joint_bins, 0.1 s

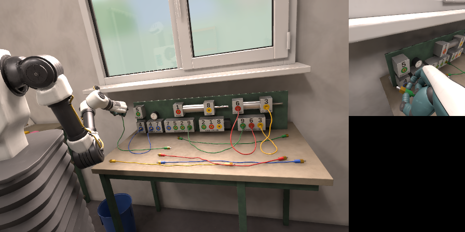R joints 7 8 118 -26 -79 89, 488 -348 186, 63 9 -77, 19 -98 5, 0, tips 18 36 106, 18 56 108, 7 45 63, -10 42 56, -22 42 51. Torso joints 335. Base. Camera -694 -437 478, 94 -18 -29, -23 -96 -14

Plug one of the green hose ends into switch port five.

137 125 109 112 119 134 0 128 128 128 128 128 128 128 128 128 128 128 128 128 128 128 128 128 128 128
